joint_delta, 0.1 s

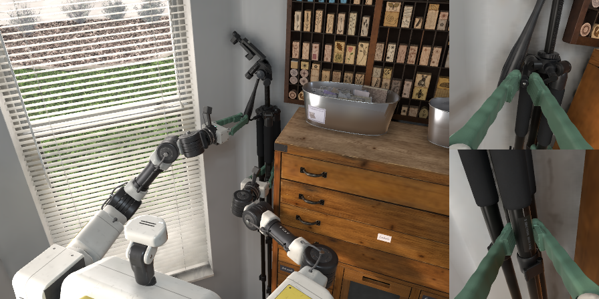R joints 111 15 -85 83 2 -71 -100, 862 -54 1290, 100 -5 -6, -4 -100 4, 20. L joints 110 12 -38 83 -35 -50 -109, 836 46 1518, 94 -35 1, -35 -94 0, 11. Torso joints 473. Camera -437 -517 2240, 76 38 -52, 43 -90 -4

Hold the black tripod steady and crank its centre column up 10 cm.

R500499500499501501501480 L476503469529536489496498
